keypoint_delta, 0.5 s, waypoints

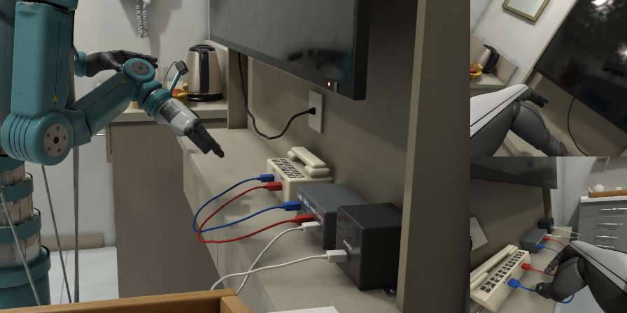R -36 303 1236, 69 70 18, 22 4 -97, 12, tips 16 28 125, 15 66 126, 6 44 74. L -242 178 1595, 85 18 -49, -51 11 -85, 96, tips 15 12 123, 21 -106 124, 4 -106 125. Base. Camera 405, 0 25 97, 100 0 0

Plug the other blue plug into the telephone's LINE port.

done
